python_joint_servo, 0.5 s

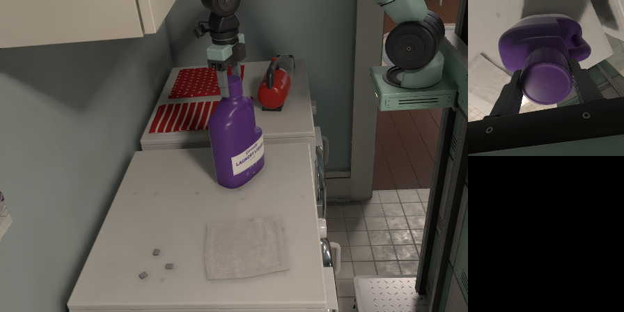R joints 27 28 45 107 -24 55 -127, 679 -54 270, 0 0 -100, -39 -92 0, 56. Torso joints 763. Camera 537 1029 779, 12 -83 -55, -99 -7 -11
arm.servo_j([0.464, 0.483, 0.791, 1.869, -0.419, 0.962, -2.224])
arm.gripper.move(0.056)
torso.move(0.763)

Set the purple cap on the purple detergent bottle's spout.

arm.servo_j([0.324, 0.440, 0.596, 1.875, -0.308, 0.919, -1.548])
arm.gripper.move(0.046)
